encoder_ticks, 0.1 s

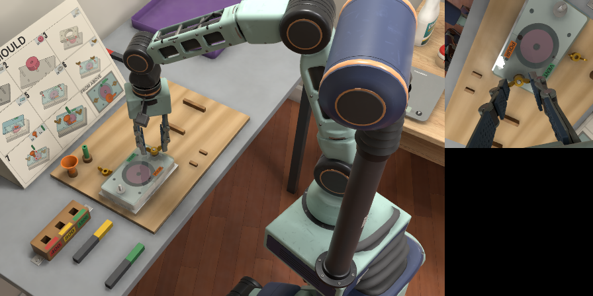R joints -18 15 13 104 -4 61 64, 423 215 92, 0 0 -100, 54 84 0, 38. Torso joints 235. Base. Camera -338 754 1124, 46 -47 -75, -71 -71 1
1844,2218,2191,3232,2006,2746,2781,38,235,0,0,2048

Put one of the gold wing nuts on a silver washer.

1829,2218,2173,3233,2011,2744,2900,49,235,0,0,2048
